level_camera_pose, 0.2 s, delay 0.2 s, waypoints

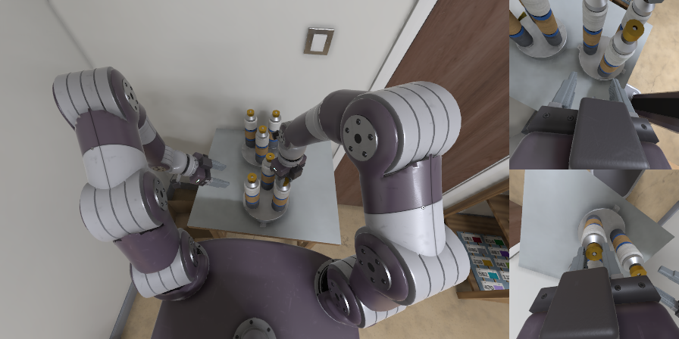R 98 594 342, 0 100 0, -84 0 -54, 30. L -112 630 381, 69 71 16, 23 1 -97, 62. Base. Camera 837, 0 84 54, 100 0 0
R525649335500600500416500446030 L472657345569571516523501403062 B500500500

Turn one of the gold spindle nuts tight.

R525649335501600500490500401044 L472657345569571516522500402062
